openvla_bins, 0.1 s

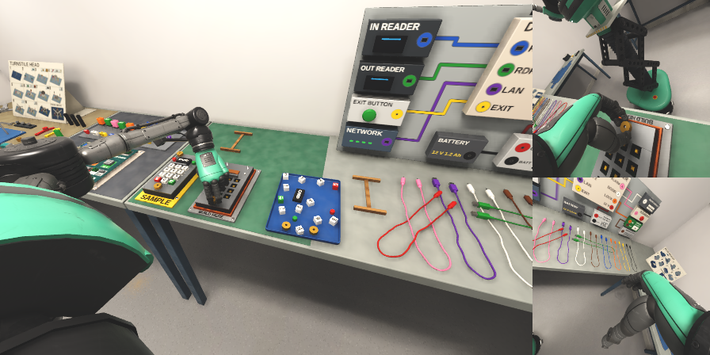R 482 149 22, 2 77 64, 79 -40 46, 96, tips 15 -12 123, 21 106 124, 4 106 125, -13 107 122, -28 104 102. L -157 56 644, 3 77 63, -44 -56 71, 17, tips 16 -31 124, 25 -64 126, 5 -62 125, -10 -42 56, -22 -41 51. Base. Camera 505, -3 -77 -64

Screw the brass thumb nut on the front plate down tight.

128 128 128 128 128 128 255 128 128 128 128 128 128 128 128 128 128 128 128 128 128 128 128 127 127 127 99 104 53 128 128 128 128 126 128 128 127 128 128 128 128 128 128 128 128 128 128
